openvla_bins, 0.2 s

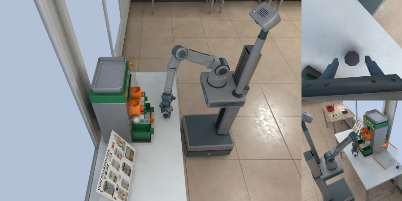R 129 117 1878, 2 65 76, 71 52 -47, 70. Base. Camera 1547, -1 -65 -76

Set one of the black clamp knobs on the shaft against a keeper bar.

128 133 135 128 127 129 162 128 128 128
